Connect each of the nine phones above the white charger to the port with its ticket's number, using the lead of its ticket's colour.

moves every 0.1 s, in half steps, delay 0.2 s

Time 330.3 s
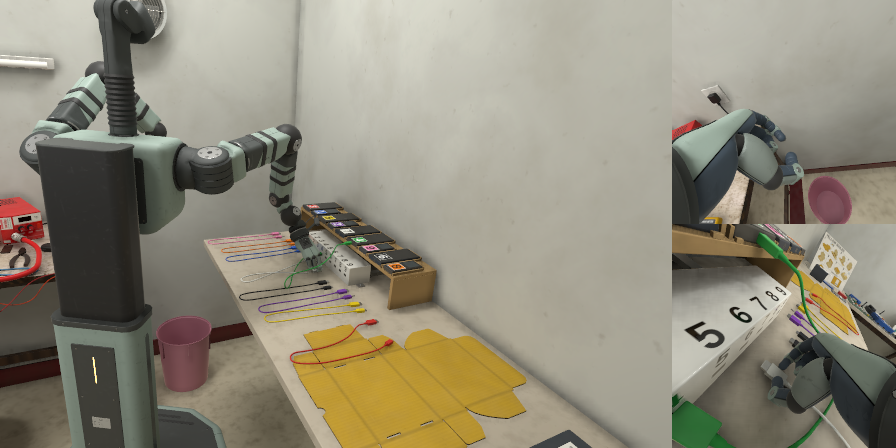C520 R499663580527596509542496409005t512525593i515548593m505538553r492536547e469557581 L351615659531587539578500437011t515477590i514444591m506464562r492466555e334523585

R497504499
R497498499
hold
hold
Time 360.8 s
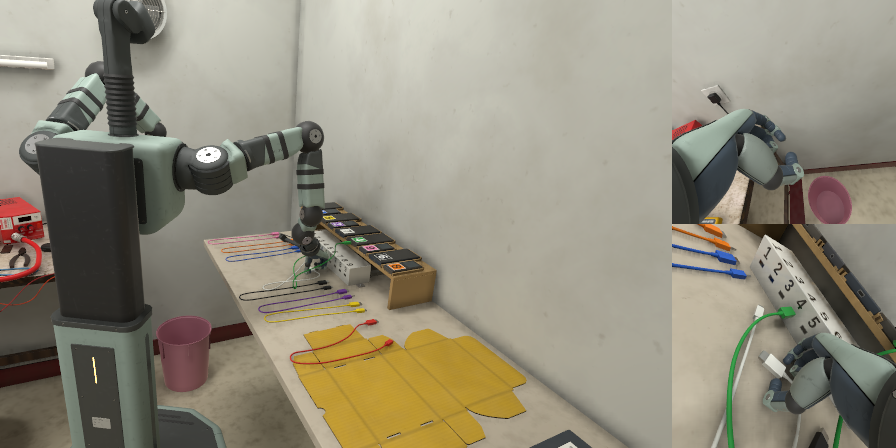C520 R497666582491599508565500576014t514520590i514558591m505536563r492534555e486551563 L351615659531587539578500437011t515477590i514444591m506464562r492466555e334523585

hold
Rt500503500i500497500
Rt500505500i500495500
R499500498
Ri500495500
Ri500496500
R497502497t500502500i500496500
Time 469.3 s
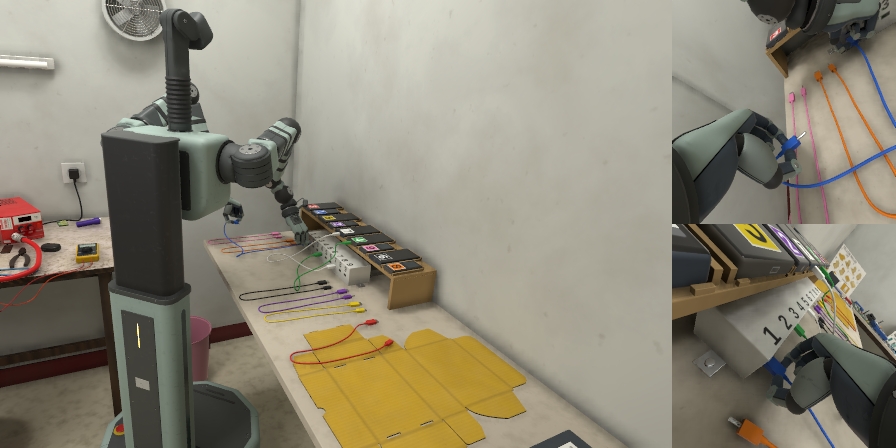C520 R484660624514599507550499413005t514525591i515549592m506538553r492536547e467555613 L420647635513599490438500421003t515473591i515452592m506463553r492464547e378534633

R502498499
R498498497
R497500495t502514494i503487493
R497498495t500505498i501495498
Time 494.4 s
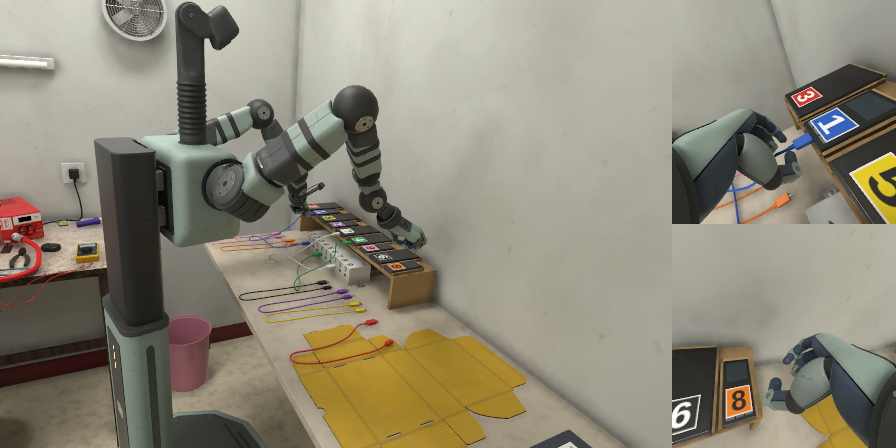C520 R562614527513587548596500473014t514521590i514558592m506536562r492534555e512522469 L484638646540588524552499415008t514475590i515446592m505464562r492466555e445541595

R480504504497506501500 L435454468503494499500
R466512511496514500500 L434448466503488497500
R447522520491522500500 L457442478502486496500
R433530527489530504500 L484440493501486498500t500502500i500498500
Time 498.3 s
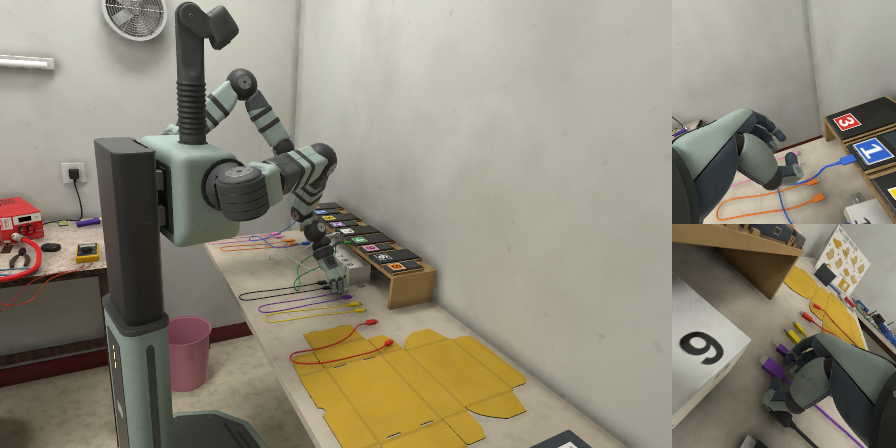C520 R517665547518598509546500411014t514521590i514558592m506536562r492534555e496562537 L470615638539586531563500422011t514477590i515444592m505464562r492466555e433520588

R498506499
hold
R499506497
Rt500502500i500499501
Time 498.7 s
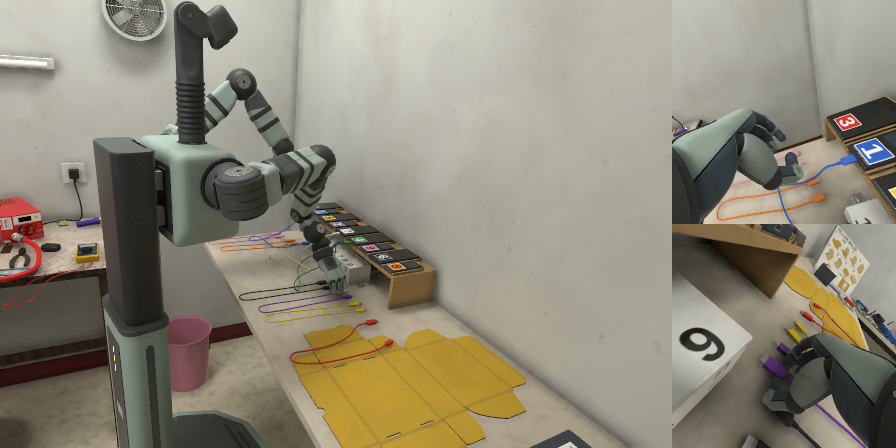C520 R517665547519598509545499411014t514521590i514558591m506536562r492534555e495563537 L470615638539586531563500422011t514477590i515444592m505464562r492466555e433520588

Rt500505500i500496501
hold
Ri500496501
Rt500502500i501495500
hold
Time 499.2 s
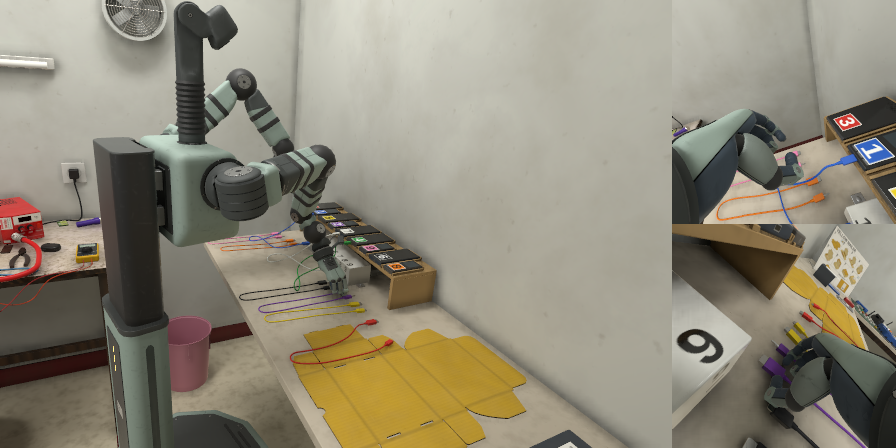C520 R518665546520598508545499411009t515525591i514556592m506536562r492534555e495563537 L470614638539586531563500422011t514477590i515444592m505464562r492466555e434520588

Rt500502500i501495500
Rt500502500i500495500
Rt500499500i500501500
Rt500500498i500499499m500500499
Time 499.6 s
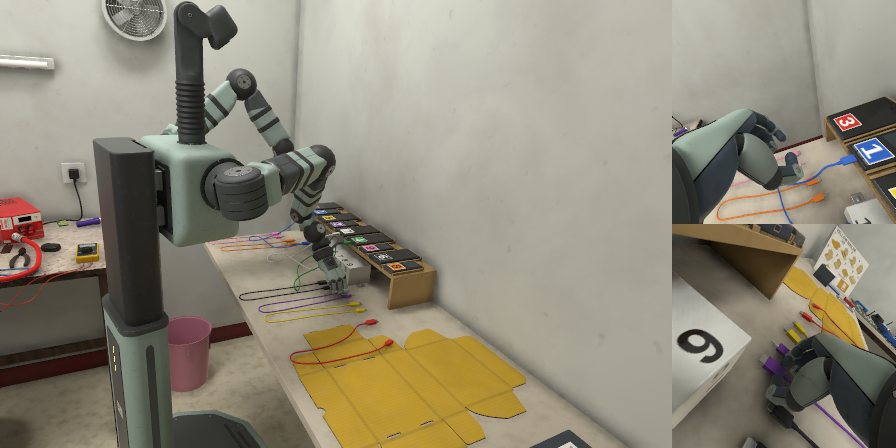C520 R518665547519598508545499411005t515526591i515552591m506536562r492534555e495563537 L470615638539586531563500422011t514477590i515444592m505464562r492466555e434520588

Rt500502498i500498499m500500497r500500498
hold
Rt500503499i500498500m500500497r500500498
Rt500504499i500497500m500500497r500500498
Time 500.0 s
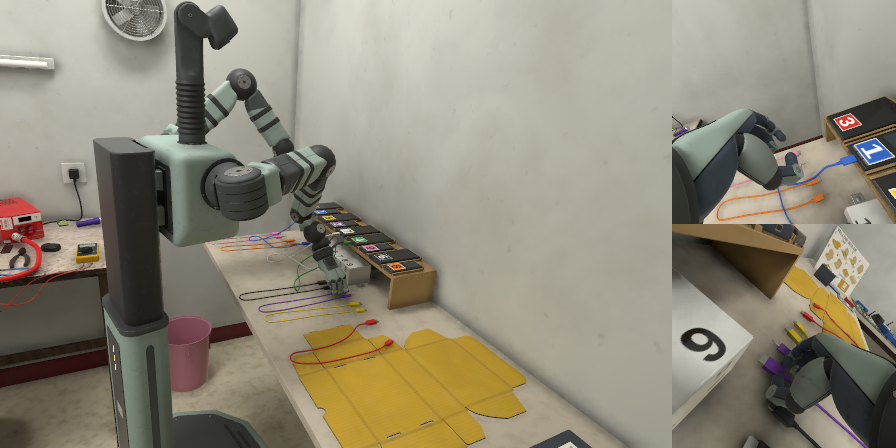C520 R518665547519598509545499411005t514526590i515551590m506536561r492534554e495563537 L470615639539586531563500422011t514477590i515444592m505464562r492466555e433520588

Rt501505499r500500498
Rm500500497r500500498
Rr500500498
hold
Rm500500498r500500498
hold
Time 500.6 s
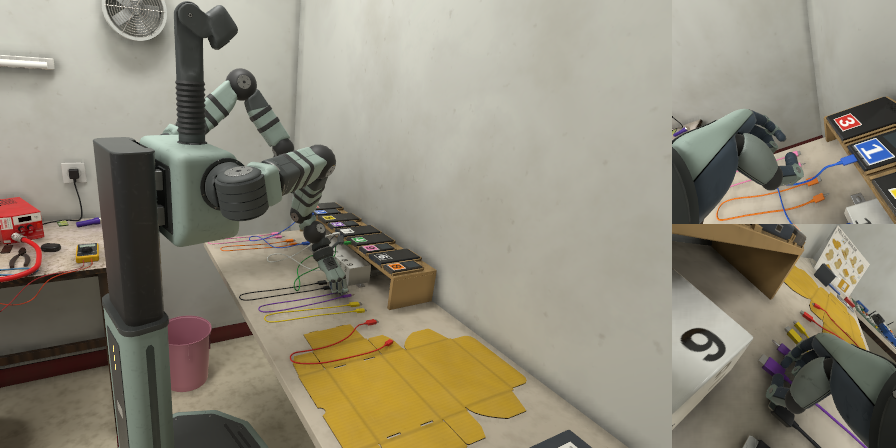C520 R518665547519598509545499411005t515526590i515551591m506536556r492534551e495563537 L470615638539586531563500422011t514477590i515444592m505464562r492466555e433520588

R497504497i501496498m500501498r500501498
R497502497
R498498499
R497496503
R495496506t500504498i500497499r500501499
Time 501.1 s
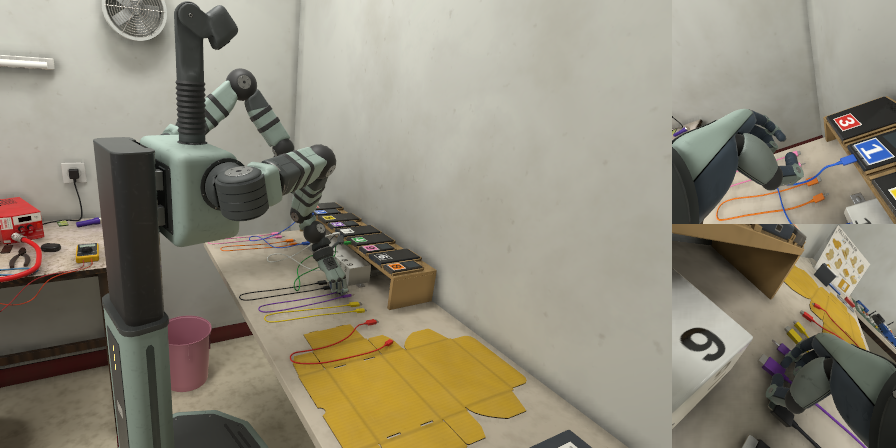C520 R517665547519598509546499411005t515526590i515551591m506537554r492535548e495563537 L470615639539586531563500422011t514477590i515444592m505464562r492466555e433520588

R491498509t500502499i500498500r500501500
R492500507m500500502r500500501
R495500506t500501499i500499499
Rt500501500i500499499m500500501r500499500
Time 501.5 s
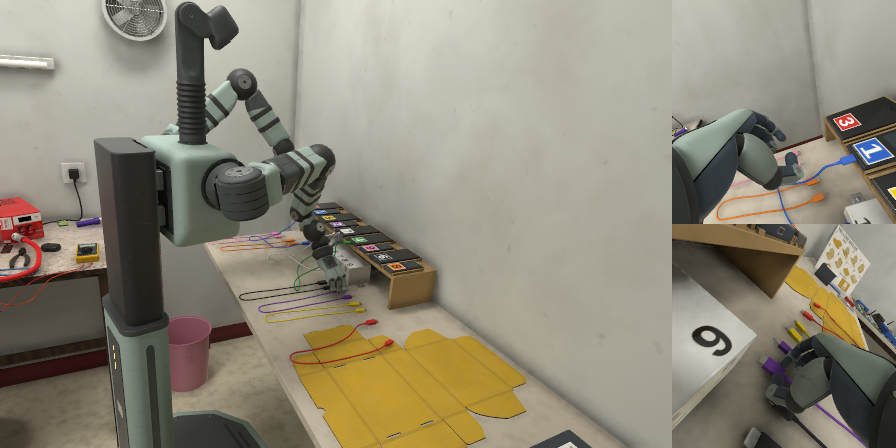C520 R516665548519598509545500411005t515526590i515551591m506537553r492536547e494563538 L470615638539587531563500422011t514477590i515444592m505464562r492466555e433520588

R498500499t500499500i500500499m500500499r500500499
Ri500501500
Rt500498500
Ri500502500
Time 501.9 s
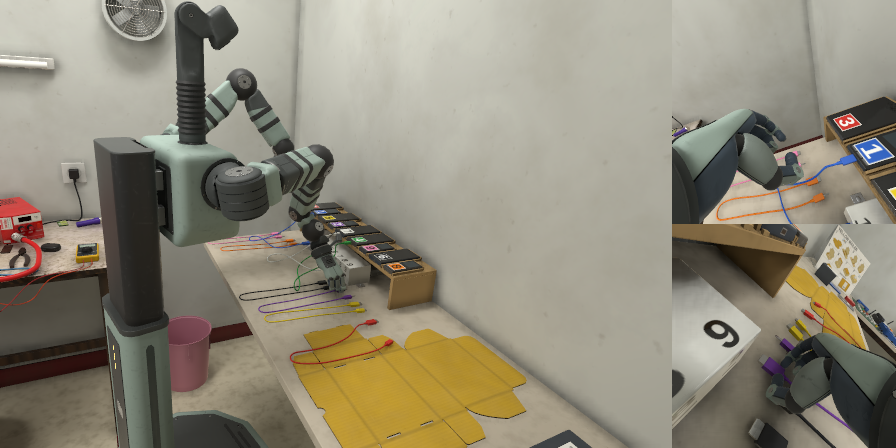C520 R516665550519598509545500411005t515526590i515551591m506537555r492535548e494563538 L470614638539586531563500422011t514477590i515444592m505464562r492466555e433520588

Rt500496500i500504500
Ri499505500r500500501
Rm500499504r500499504
Ri499503500m500500505
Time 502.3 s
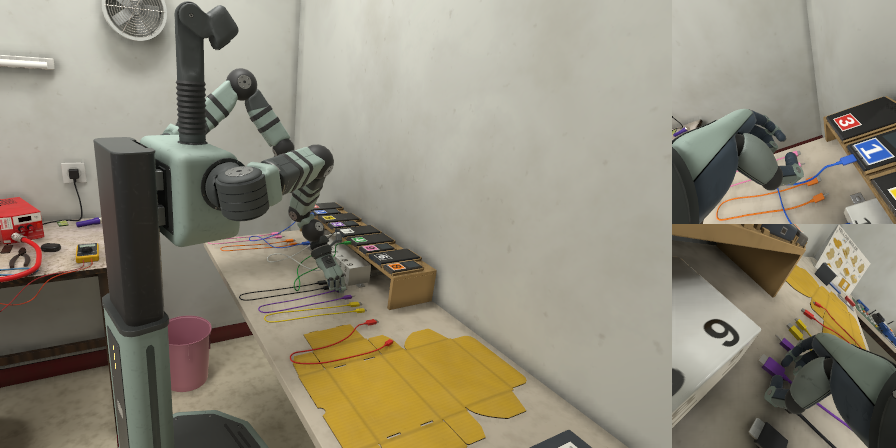C520 R516665550519598509545500411010t515523590i515554591m506537554r492536548e494563538 L470615638539586531563500422011t514477590i515444592m505464562r492466555e433520588

Rm500500505r500499505
R499502497m500500505r500499504
R499504497t499499500
R501504498r500500502
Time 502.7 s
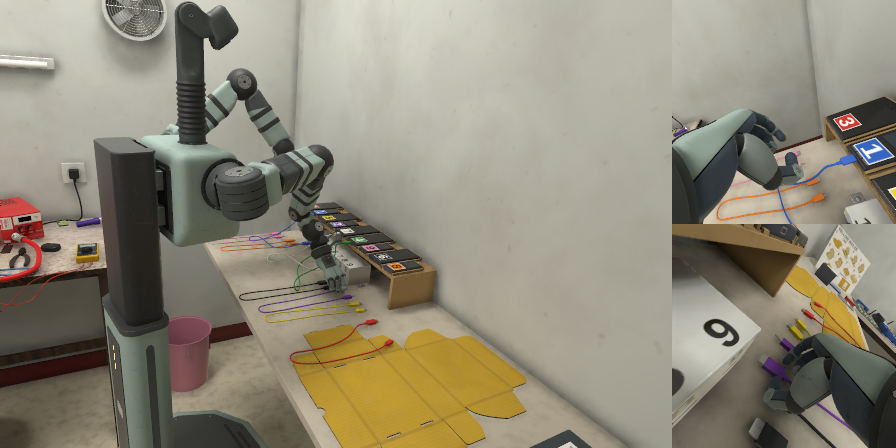C520 R516665550519598509545500411013t515522590i514558591m506537559r492534553e494563538 L470615638539586531563500422011t514477590i515444592m505464562r492466555e433520588

R500502500
R498502499
Rt500500501
hold
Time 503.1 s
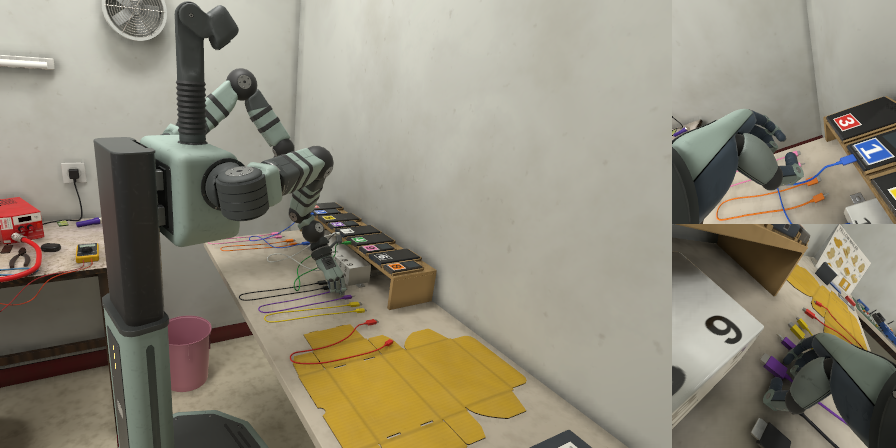C520 R516666550518598509545500411013t514521590i514558591m506536562r492534555e494564538 L470615638539586531563500422011t514477590i515444592m505464562r492466555e433520588

Rt500501500i500499500
Rt500504500i500495500
Rt500505500
Ri500495500
Ri500495500
Ri500495500
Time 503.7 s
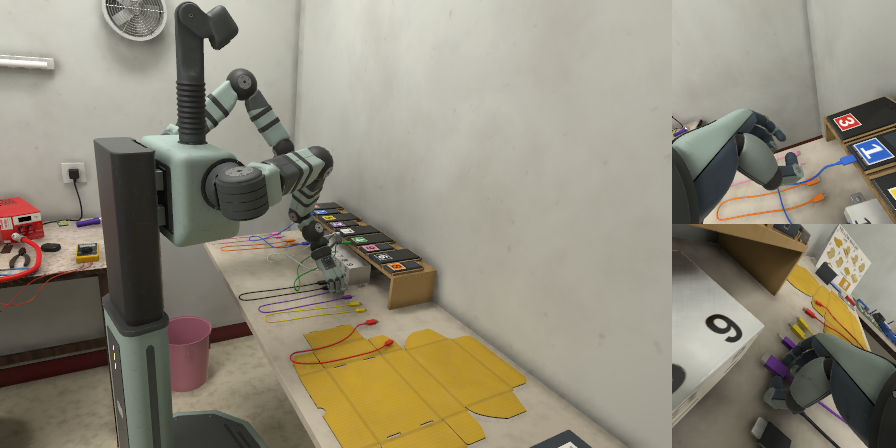C520 R516666550519598509545500411009t514524590i515554591m506536562r492534555e494564538 L470615638539586531563500422011t514477590i515444592m505464562r492466555e433520588

Rt500497500i500499500
Rt500500499i500498499r500500499
Rt501503498i501497497m500500497r500500497
Ri501497498
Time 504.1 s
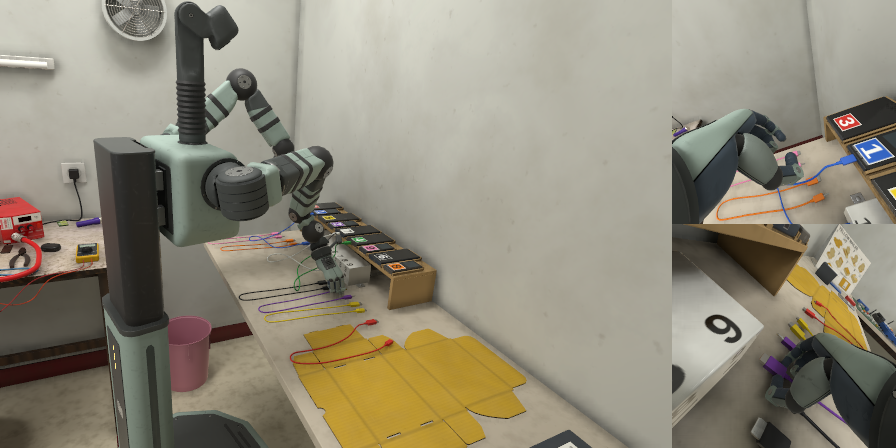C520 R516666550519598509545500411007t514524590i515551592m506537562r492534555e494564538 L470615638539586531563500422011t514477590i515444592m505464562r492466555e433520588

Rt501505499i501496499
Rt500504499m500500497r500500498
Rr500500498
Rt500505499i500495498m500500497r500500498
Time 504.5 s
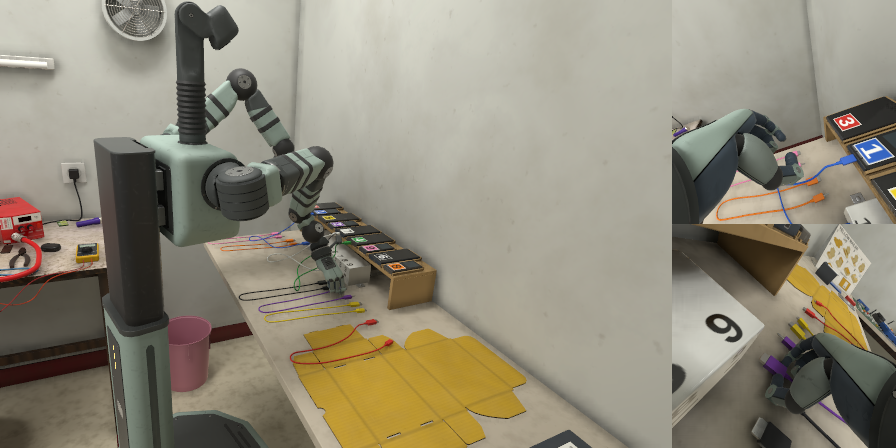C520 R516666550519598509545500411005t515526590i516550591m506537559r492534552e494564538 L470615638539587531563500422011t514477590i515444592m505464562r492466555e433520588

Rm500500497r500500498
hold
Ri501495498m500500498r500500498
R499498497t500506498i501493497m500501499r500501498 L500498496499500502500
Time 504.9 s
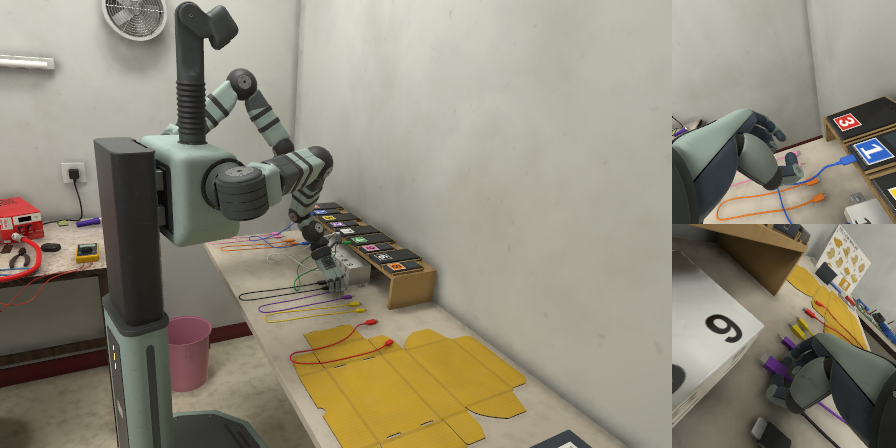C520 R516666550519598509545500411005t515526590i515550592m506537555r492534550e493564538 L470615638539586531563500422011t514477590i515444592m505464562r492466555e433520588

R499482497t501511495i502489494r500501499 L501500483495500506500
R501464494t502516492i503485491 L505500469491500511500
R506452476m500500499r500501499 L508502453485500518500
R512450459500498500500t502517491i503484490 L512502440483502523500
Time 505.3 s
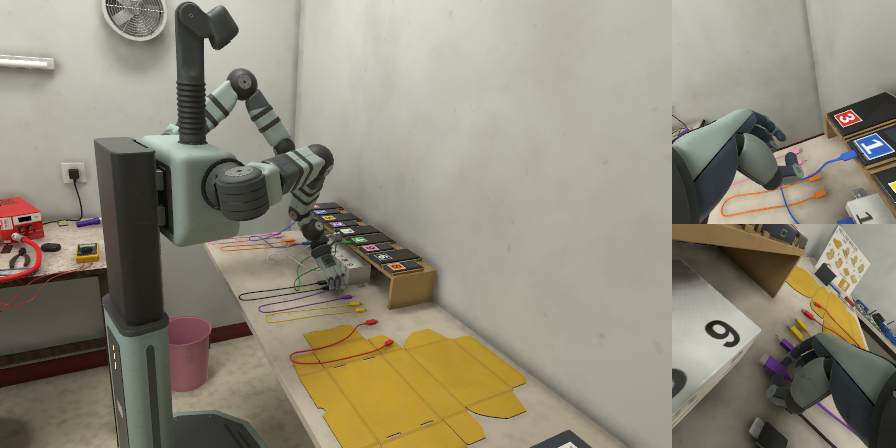C520 R516663550519598509546500411005t515526590i515550592m506537554r492535548e494563538 L470615636536589529563500422011t514477590i515444592m505464562r492466555e434520588

R517460444500486500500i503484490 L514504436481502527500
R520476432500472500500 L513504438480502526500
R520486428500464500500 L511504446481502522500
R519490429500464500500 L508504458485502518500
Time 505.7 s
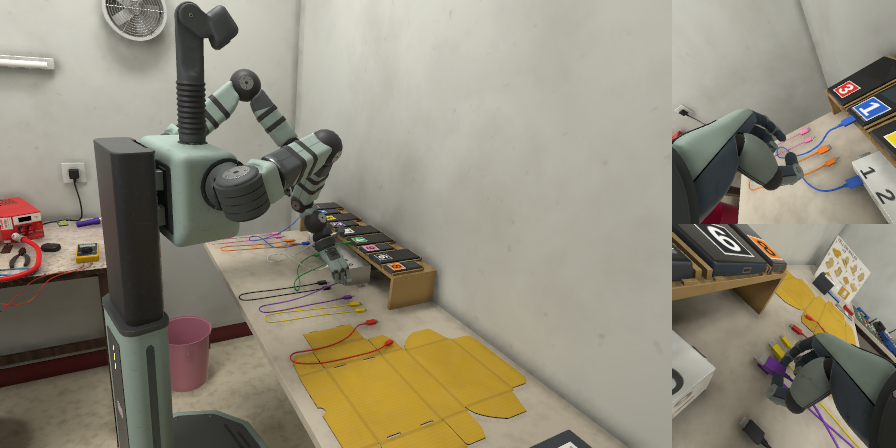C520 R519654540518598511552500415005t515526590i516550592m506537553r492536547e499552533 L473616624520597516562500422011t514477590i515444592m505464562r492466555e437520582

R518490431499464502500 L502502477493500510500
R519492429499464502500 L499500493
R521492430500466500500
R521492430500466500500
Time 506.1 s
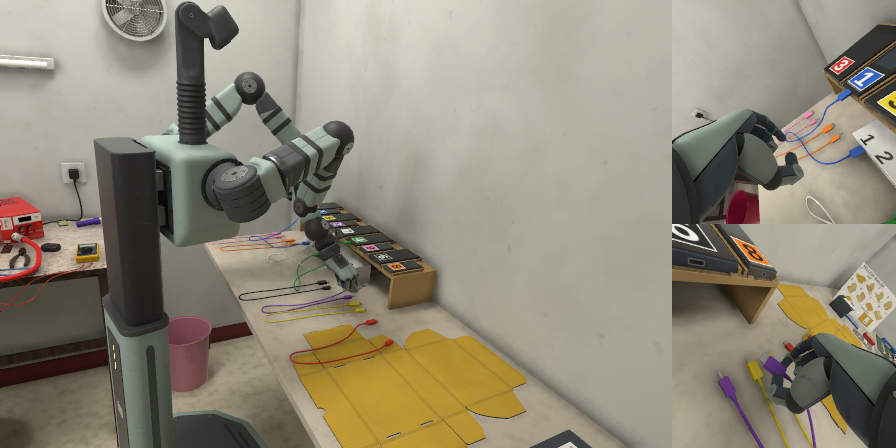C520 R524652525514598515574500433005t515526591i515550592m506537553r492536547e505545525 L474617616510599508562500421011t514477590i515444592m505464562r492466555e441522578

R518490431500464500500e543492438
R518492431502464501500e549494421
R520492432502464501500
R519492434500466500500
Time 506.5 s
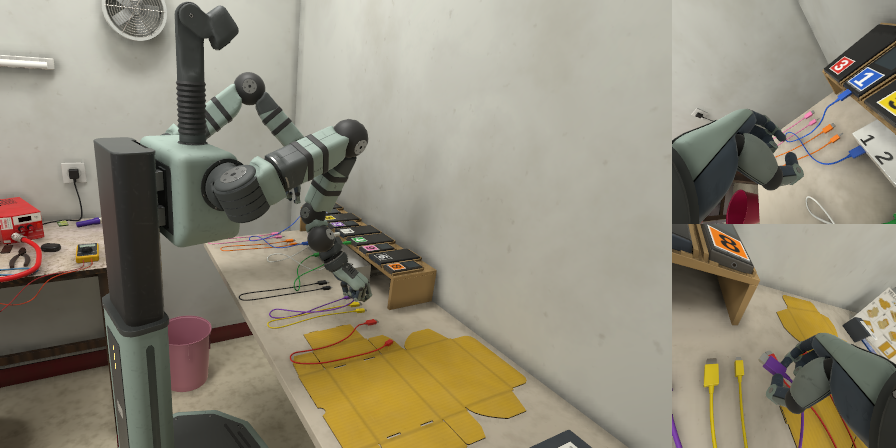C520 R528651510509598518589500455005t515526591i515550592m506537553r492536547e513543514 L474617616510599508562500421011t514477590i515444592m505464562r492466555e441522578

R514494445500470500500
R509494456500476500500
R508494462500478500500e500496320
R508494464500478500500e479502319
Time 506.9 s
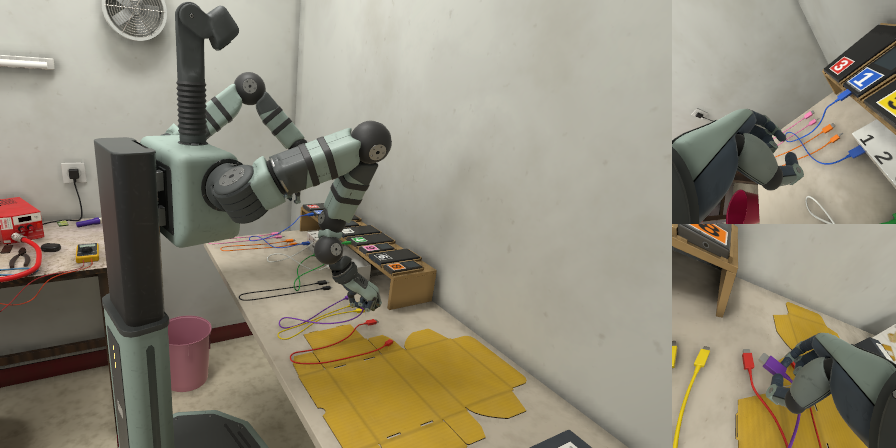C520 R533649496505598520597500477005t515526591i515550592m506537553r492536547e523540486 L474617616510599508562500421011t514477590i515444592m505464562r492466555e441522578

R508494462500478500500e461508340
R509496465502476501500e454506378
R510496463502474501500e458496424
R513494451501470498500e466480463
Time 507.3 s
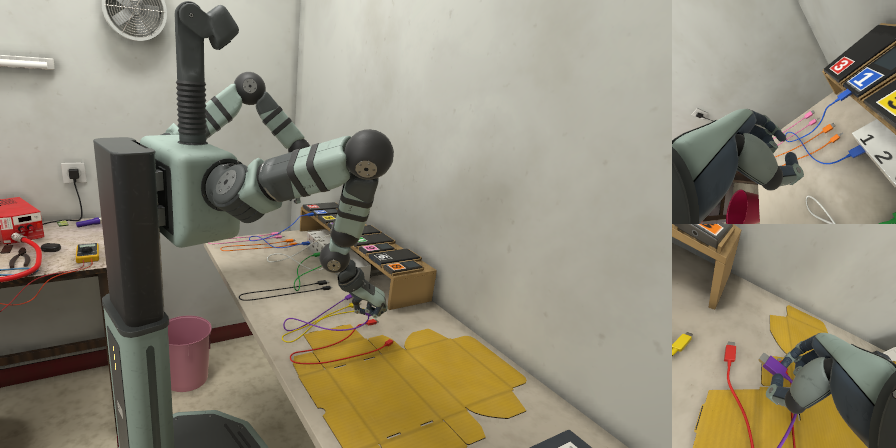C520 R536648487501598521600501492005t515526591i515550592m506537553r492536547e519540449 L474617616510599508562500421011t514477590i515444592m505464562r492466555e441522578

R517492444501468498500e479474493
R516492450501472498500e491478509
R510492463501480498500e501486513
R503496479
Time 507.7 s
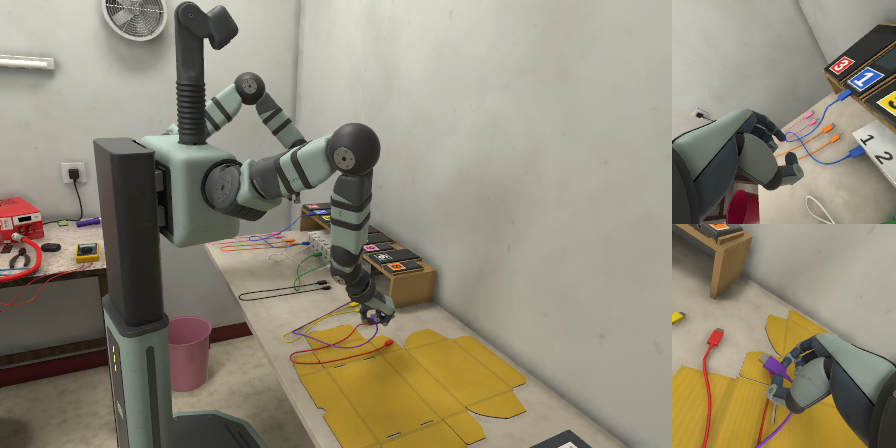C520 R539647476497598521599500514005t515526591i515550592m506537553r492536547e512536438 L474617616510599508562500421011t514477590i515444592m505464562r492466555e441522578

R499498493498498499500
hold
R497498501
hold
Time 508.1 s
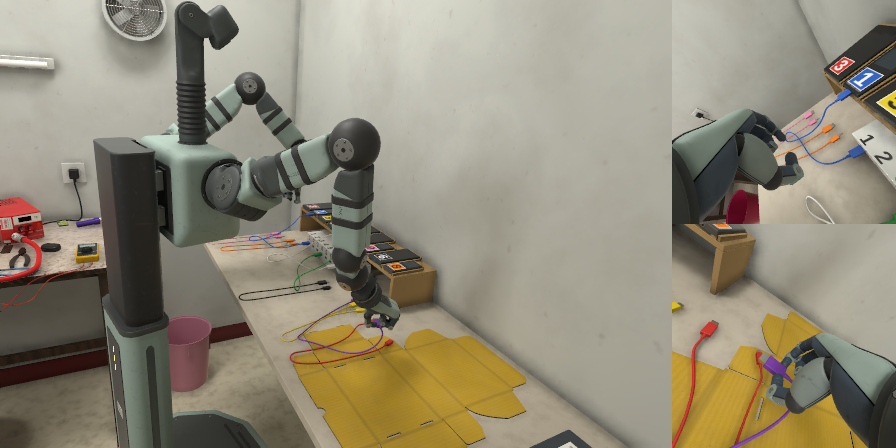C520 R540647472496598520598500521005t515526591i515550592m506537553r492536547e511534440 L474617616510599508562500421011t514477590i515444592m505464562r492466555e441522578

hold
R497500503 L496500500
L495500502
hold
hold
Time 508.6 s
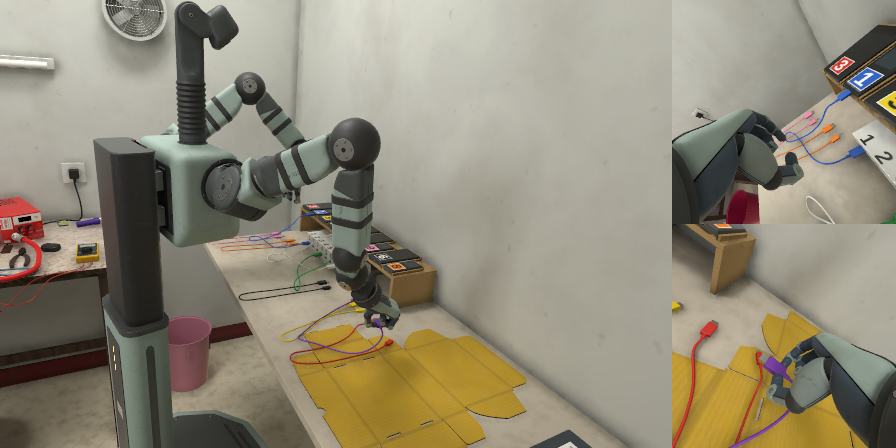C520 R540647473496598520598500520005t515526591i515550592m506537553r492536547e512534440 L474617616510599508562500421011t514477590i515444592m505464562r492466555e441522578

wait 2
R497498503
R496498505500498500500 B500498499
R495498506 B499497499
R496498509 B499497498
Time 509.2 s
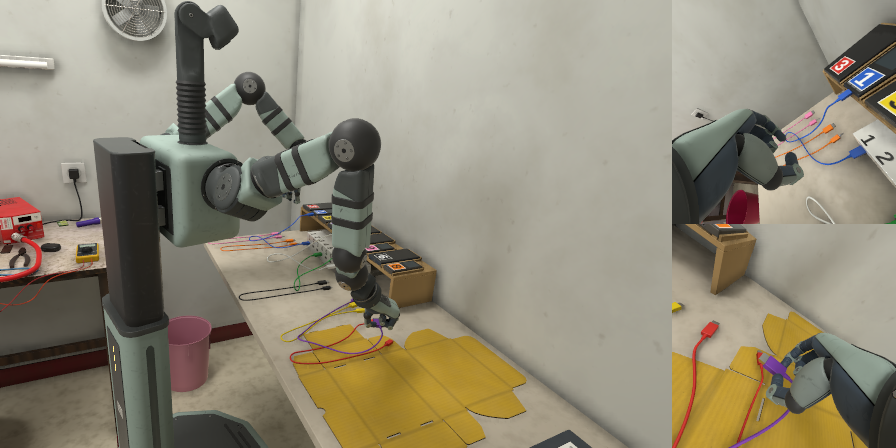C520 R540647473496598520598500520005t515526591i515550592m506537553r492536547e512534440 L474617616510599508562500421011t514477590i515444592m505464562r492466555e441522578

R495498511 B499496498
R493498515 B499495497
R493498516500498500500 B498494497
R492498518 B498493497
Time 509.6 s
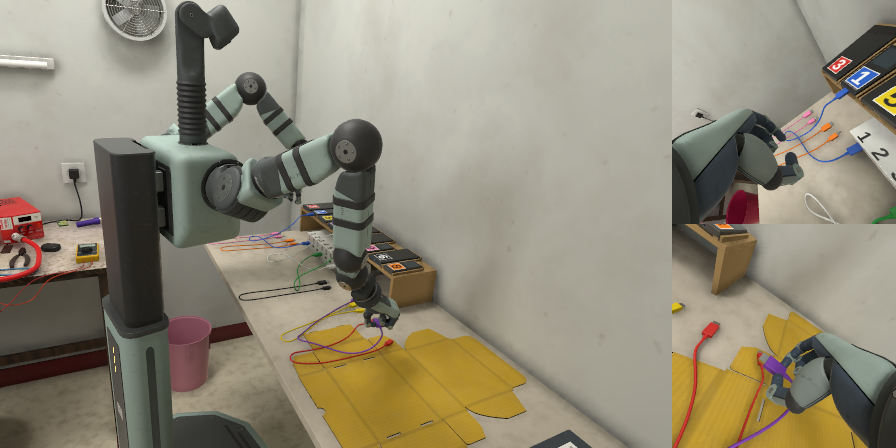C520 R540647473496598520598500521005t515526591i515550592m506537553r492536547e512534439 L475617615510599508561500421011t514477590i515444592m505464562r492466555e442522577

R491498520 B498492497
R492498523500498500500t502516492i504484489 B497491496
R492498527 B497490495
R491498527500498500500 B497490495
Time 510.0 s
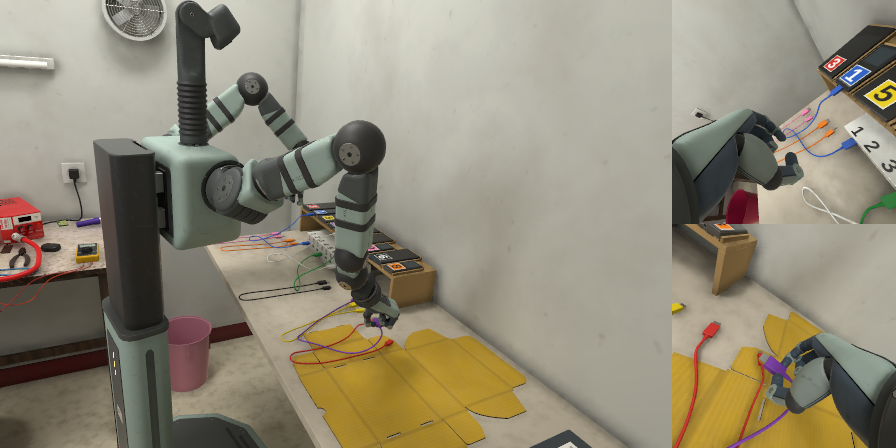C520 R540647473496598520598500521005t515526591i515550592m506537553r492536547e514535436 L477617611510599508560500420011t514477590i515444592m505464562r492466555e444522574

R490498528 B497490495
R489498532500498500500 B497489495
R488498534 B497488494
R490498535501496498500 B497487494
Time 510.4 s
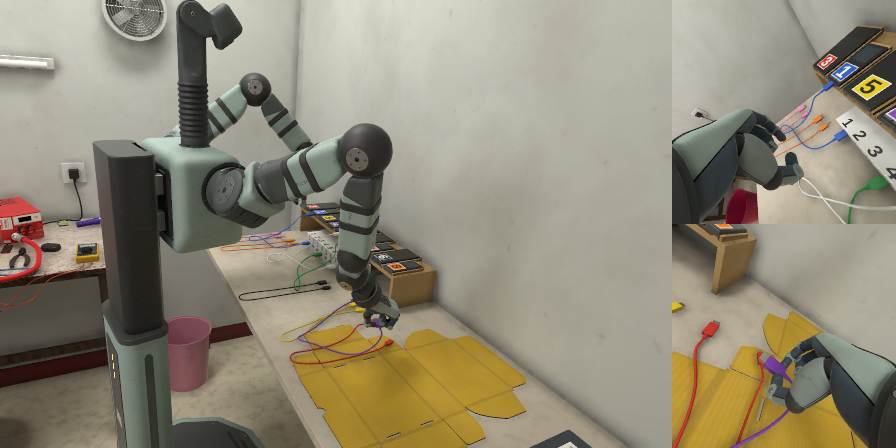C520 R540647473495598520598500521005t515526591i515550592m506537553r492536547e516535433 L480617606510599508559500420011t514477590i515444592m505464562r492466555e447522569

R490498535 B496486494
R490498537500498500500 B496486493
R487498538500498500500 B496486493
R487498540498496499500 B496485493
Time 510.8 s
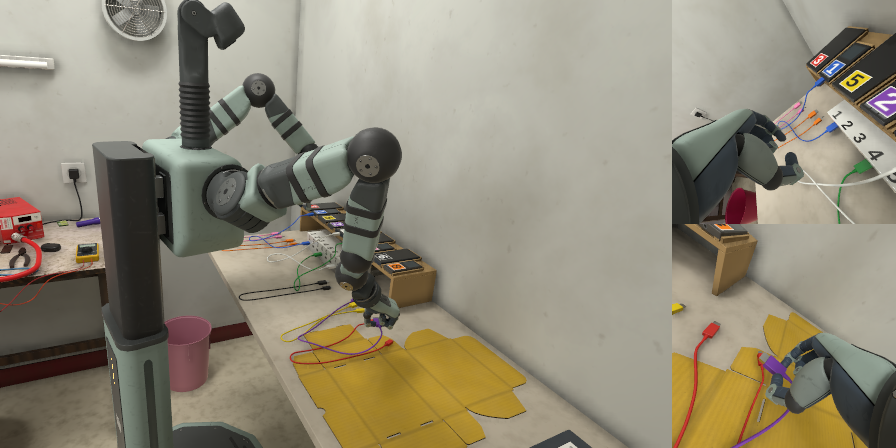C520 R540647474496598521598500521005t515526591i515550592m506537553r492536547e520536429 L484617600510599507558500419011t514477590i515444592m505464562r492466555e450522563

R489498541e514498542 B496485493
R489498541500498500500e513498544 B495485492
R487498542500496500500 B495484492
R487496542 B495484493
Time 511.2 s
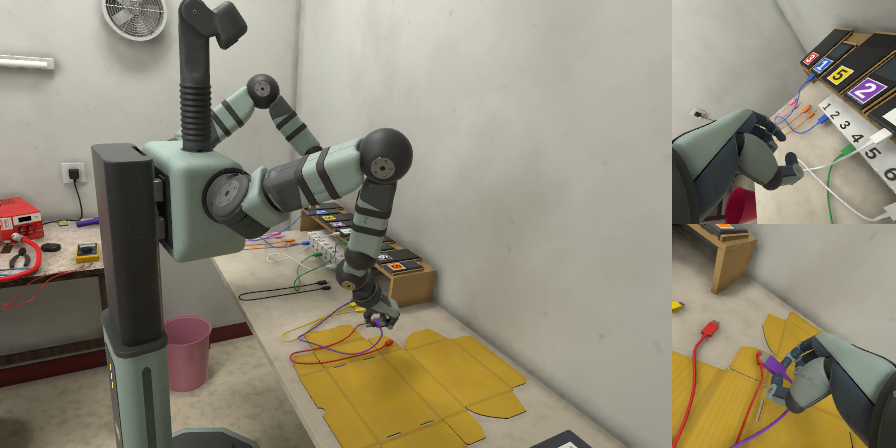C520 R540647473496598520598500521005t515526591i515550592m506537553r492536547e525536429 L489617592510599507556500417011t514477590i515444592m505464562r492466555e454522556

R487498542500498500500 B496484493
R489498545500496500500 B496484492
R489498545 B495483492
R487498544500498500500 B495483492
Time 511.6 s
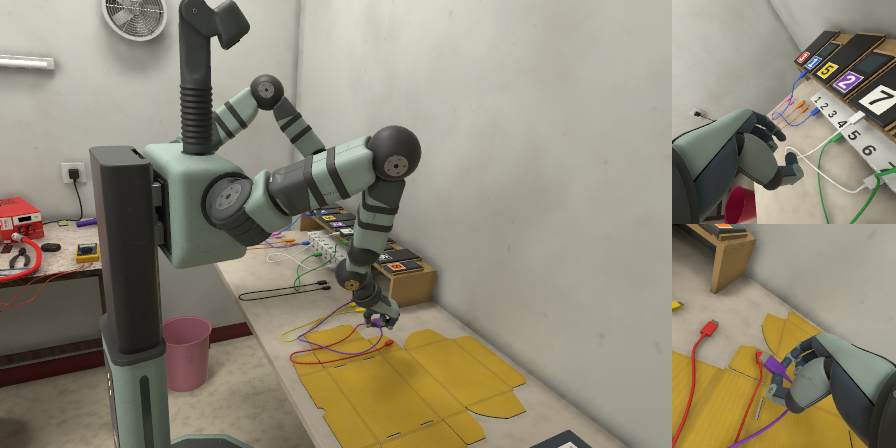C520 R540647473496598520598500521005t515526591i515550592m506537553r492536547e528535433 L494617583510599507554500416011t514477590i515444592m505464562r492466555e458522548

R486498544500496500500 B495484492
R488498542 B496484492
R488498544501498498500 B496484492
R488498545501498498500 B495484492
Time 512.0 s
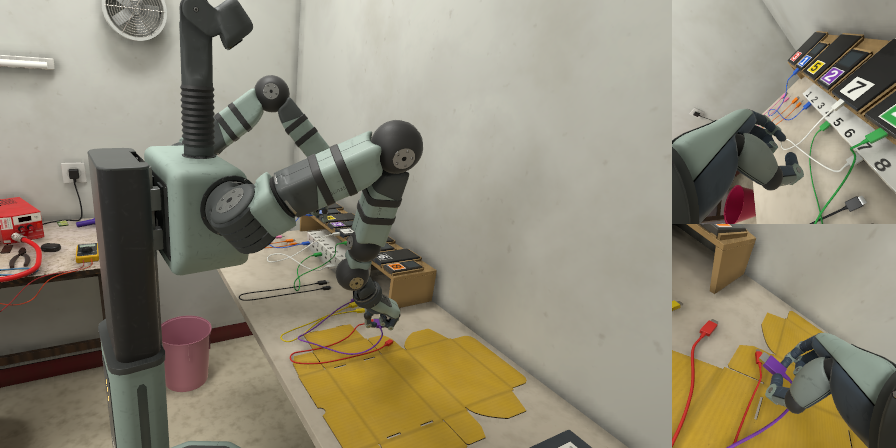C520 R540647473495598520598500521005t515526591i515550592m506537553r492536547e530533439 L500617573510599507552500415011t514477590i515444592m505464562r492466555e462522539

R489498543498496499500e488500555 B495484493
R488498540e488502549 B496484493
R488498540500498500500e484502547 B496485493
R490500541500496500500e483502545 B496486493
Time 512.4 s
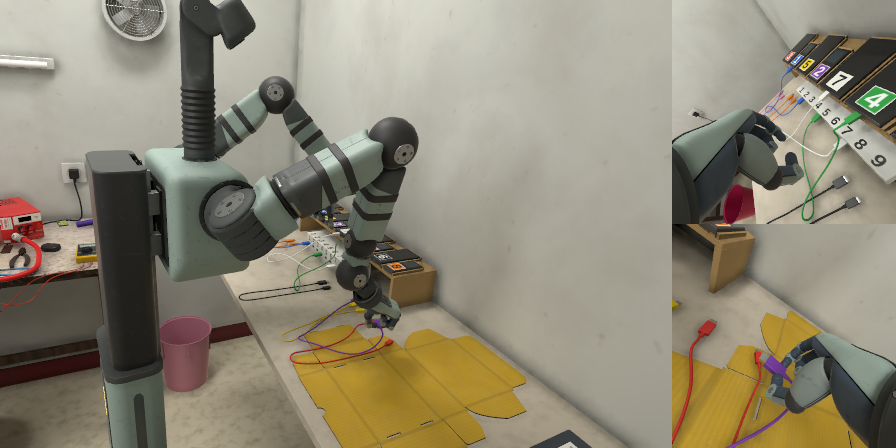C520 R540647473496598520598500521005t515526591i515550592m506537553r492536547e528533443 L504617565511599506550500413011t514477590i515444592m505464562r492466555e466522531

R489498540 B496486493
R488498538500498500500 B496486493
R488498536501498498500 B496486493
R491498533501498498500 B496487494
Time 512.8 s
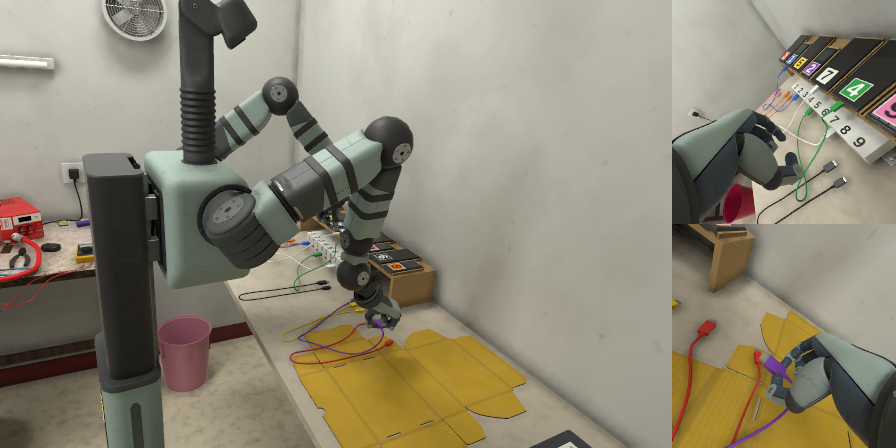C520 R540647473496598520598500521005t515526591i515550592m506537553r492536547e526533445 L508617556511599506548500412011t514477590i515444592m505464562r492466555e469522524

R492498533500498500500 B497488494
R490500532500498500500 B497489495
R490500531500496500500 B497489495
R491498527 B497490495
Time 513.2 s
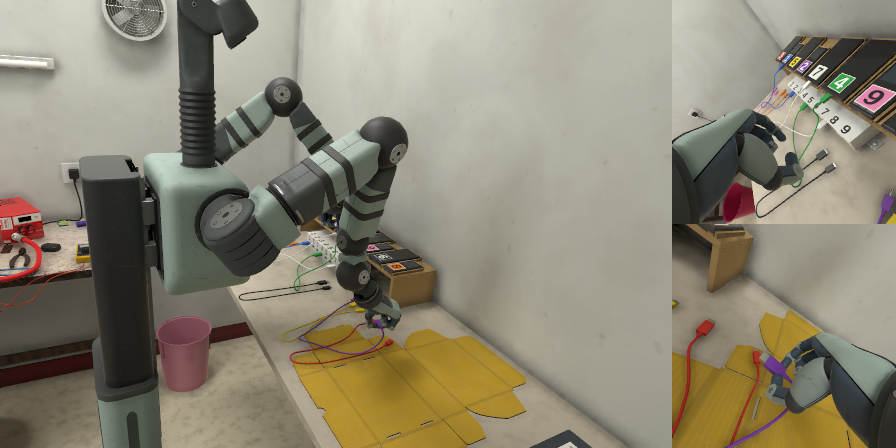C520 R540647473496598521598500520005t515526591i515550592m506537553r492536547e524533444 L511617549511599506546500411011t514477590i515444592m505464562r492466555e472522517

R492496523 B497491495
R493498523 B497491496
R493498523500498498500 B498492497
R494498519 B498493497
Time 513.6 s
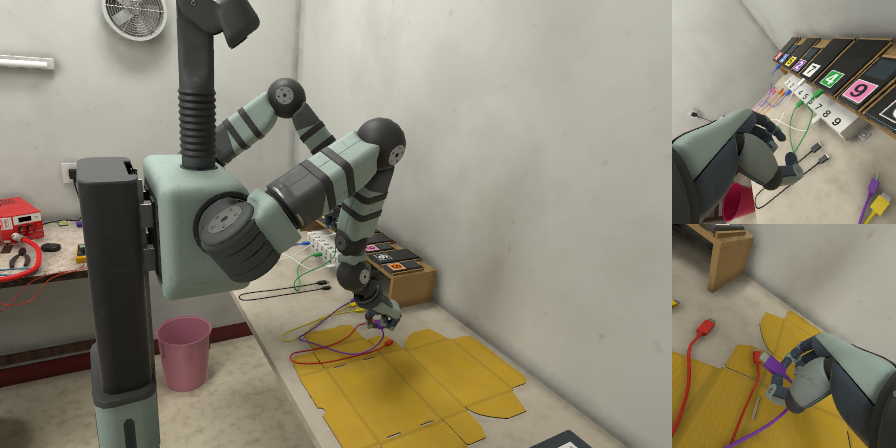C520 R540647473496598520598500520005t515526591i515550592m506537553r492536547e523533443 L514617544511599506545500411011t514477590i515444592m505464562r492466555e474522512

R494500517 B498494497
R495500513 B499495497
R495498511500498500500 B499496498
R496498509 B499496498
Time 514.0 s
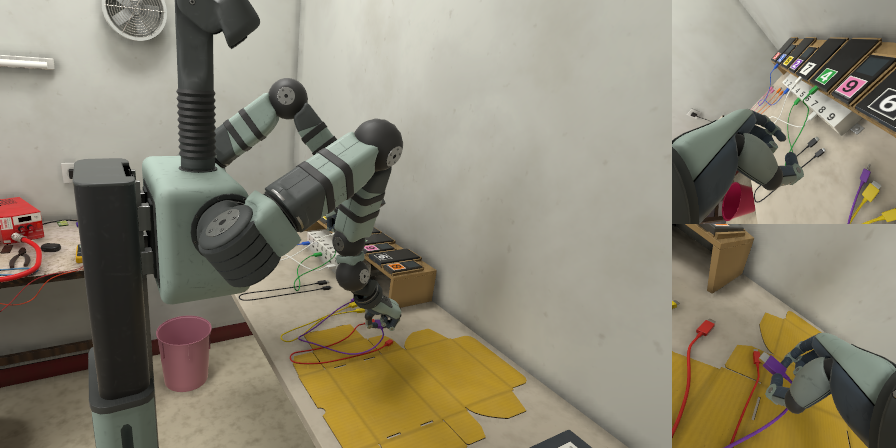C520 R540647473496598521598500520005t515526591i515550592m506537553r492536547e521534442 L516617539511599506544500410011t514477590i515444592m505464562r492466555e475522508

R497498505
R497498503 B500499499
hold
hold
